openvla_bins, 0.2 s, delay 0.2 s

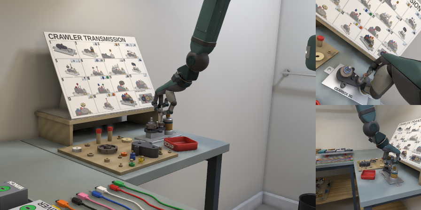R 15 35 1316, -13 98 14, -68 -19 71, 3, tips 18 33 106, 19 58 108, 6 44 63. Base. Camera 336, 5 -98 -17

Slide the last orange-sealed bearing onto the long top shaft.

128 133 129 128 128 128 1 128 128 128 128 128 128 128 128 128 128 128 128
